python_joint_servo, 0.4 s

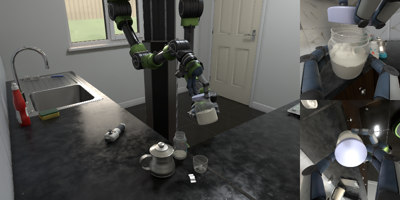R joints -45 37 77 -4 -55 -167, 589 299 180, 17 30 -94, -79 -53 -31, 68, tips 0 -41 145, 12 44 147, -12 43 146. L joints 24 -9 91 95 -53 -28, 602 320 103, 97 17 19, 21 -94 -26, 76, tips 0 44 145, 12 -50 147, -12 -49 147. Torso joints 620. Camera 1502 292 516, -91 -22 -36, -22 98 -4
right.servo_j([-0.788, 0.646, 1.339, -0.064, -0.958, -2.911])
right.gripper.move(0.068)
right.move_thumb(0.000, -0.041, 0.145)
right.move_index(0.012, 0.044, 0.147)
right.move_middle(-0.012, 0.043, 0.146)
left.servo_j([0.415, -0.150, 1.582, 1.649, -0.919, -0.484])
left.gripper.move(0.076)
left.move_thumb(0.000, 0.044, 0.145)
left.move_index(0.012, -0.050, 0.147)
left.move_middle(-0.012, -0.049, 0.147)
torso.move(0.620)

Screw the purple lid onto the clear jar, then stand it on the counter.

right.servo_j([-0.790, 0.647, 1.311, -0.055, -0.933, -2.911])
right.gripper.move(0.053)
right.move_thumb(0.000, -0.007, 0.135)
right.move_index(0.012, 0.014, 0.141)
right.move_middle(-0.012, 0.013, 0.141)
left.servo_j([0.415, -0.150, 1.583, 1.649, -0.919, -0.483])
left.gripper.move(0.061)
left.move_thumb(0.000, 0.009, 0.137)
left.move_index(0.012, -0.019, 0.143)
left.move_middle(-0.012, -0.019, 0.143)
